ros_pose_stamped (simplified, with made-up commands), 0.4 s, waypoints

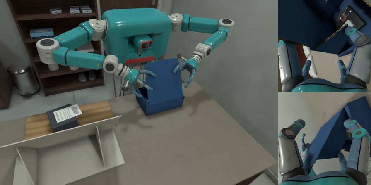R 456 -110 990, 36 77 -53, -90 15 -40, 110, tips 0 -62 123, 61 0 123, 0 62 123, -62 0 123. L 456 94 990, 34 -78 -53, -91 -12 -40, 111, tips 0 63 122, 61 0 123, 0 -62 123, -61 0 123. Base. Camera 1061 -435 1531, -69 32 -65, 38 92 6
right_pose: {position: {x: 0.4555, y: -0.1095, z: 0.9903}, orientation: {x: -0.636, y: 0.601, z: 0.151, w: 0.460}}
right_gripper: {position: 0.1098}
right_thumb: {thumb_x: 0.0000, thumb_y: -0.0616, thumb_z: 0.1234}
right_index: {index_x: 0.0612, index_y: 0.0000, index_z: 0.1235}
right_middle: {middle_x: 0.0000, middle_y: 0.0616, middle_z: 0.1233}
right_ring: {ring_x: -0.0623, ring_y: 0.0000, ring_z: 0.1231}
left_pose: {position: {x: 0.4562, y: 0.0942, z: 0.9898}, orientation: {x: 0.591, y: -0.645, z: 0.458, w: 0.158}}
left_gripper: {position: 0.1108}
left_thumb: {thumb_x: 0.0000, thumb_y: 0.0626, thumb_z: 0.1222}
left_index: {index_x: 0.0614, index_y: 0.0000, index_z: 0.1229}
left_middle: {middle_x: 0.0000, middle_y: -0.0617, middle_z: 0.1230}
left_ring: {ring_x: -0.0612, ring_y: 0.0000, ring_z: 0.1234}
base: {forward: 0.0000, left: 0.0000, turn_left: 0.000}

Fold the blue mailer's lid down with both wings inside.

right_pose: {position: {x: 0.4425, y: -0.1150, z: 0.9503}, orientation: {x: -0.614, y: 0.657, z: 0.168, w: 0.404}}
right_gripper: {position: 0.1096}
right_index: {index_x: 0.0615, index_y: 0.0000, index_z: 0.1234}
right_middle: {middle_x: 0.0000, middle_y: 0.0614, middle_z: 0.1237}
right_ring: {ring_x: -0.0604, ring_y: 0.0000, ring_z: 0.1240}
left_pose: {position: {x: 0.4442, y: 0.1045, z: 0.9498}, orientation: {x: 0.643, y: -0.629, z: 0.400, w: 0.179}}
left_gripper: {position: 0.1096}
left_thumb: {thumb_x: 0.0000, thumb_y: 0.0619, thumb_z: 0.1232}
left_index: {index_x: 0.0617, index_y: 0.0000, index_z: 0.1226}
left_middle: {middle_x: 0.0000, middle_y: -0.0611, middle_z: 0.1233}
left_ring: {ring_x: -0.0624, ring_y: 0.0000, ring_z: 0.1229}
base: {forward: 0.0002, left: 0.0000, turn_left: 0.000}
